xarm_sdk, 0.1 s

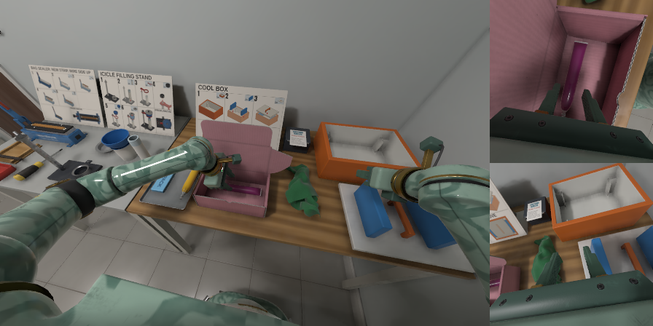R 496 -279 217, 71 1 -71, 0 -100 -1, 45. L 482 139 87, 26 -31 -91, -96 -5 -26, 42. Base. Head 11 49. Camera 152 15 587, 65 13 -75, 20 -98 0
right.set_servo_cartesian([496.0, -278.7, 217.4, -179.5, -45.1, -0.2])
right.set_gripper_position(345)
left.set_servo_cartesian([482.4, 138.6, 86.8, -164.2, -18.1, -92.1])
left.set_gripper_position(328)
base.move(0.0, 0.0, 0.0)
head.move(11.4, 48.6)

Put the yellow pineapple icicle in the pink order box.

right.set_servo_cartesian([495.9, -278.5, 217.4, -179.5, -45.1, -0.2])
left.set_servo_cartesian([478.8, 144.7, 100.5, -164.3, -23.5, -82.8])
base.move(0.0, 0.2, 0.0)
